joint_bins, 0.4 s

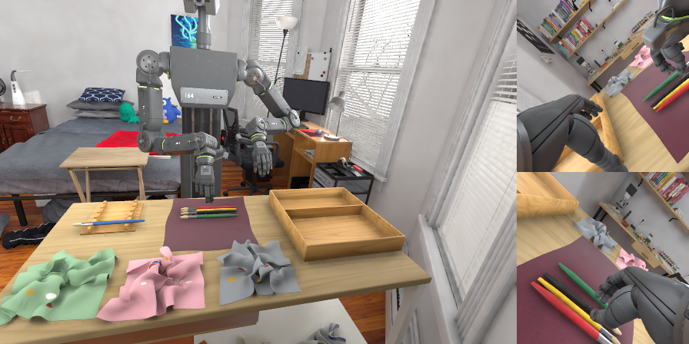R joints 10 5 -44 103 -17 -81 47, 443 -2 58, 0 0 -100, 100 -3 0, 17, tips 13 25 105, 20 55 106, 6 54 106, -8 34 55, -18 33 50. L joints -18 48 -29 141 -15 -65 59, 360 197 127, 26 0 -97, -97 0 -26, 81, tips 13 10 103, 18 -89 104, 3 -90 105, -11 -90 102, -24 -88 86. Torso joints 821. Base. Camera 1273 -71 499, -89 26 -37, 25 96 8

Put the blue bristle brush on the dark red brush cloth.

125 138 132 137 131 134 125 64 128 126 128 128 128 128 128 130 128 128 128 128 128 128 128 128 128 128 128 128 128 128 255 128 128 128 128 128 128 128 128 128 128 128 128 128 128 128 128 128 128 128
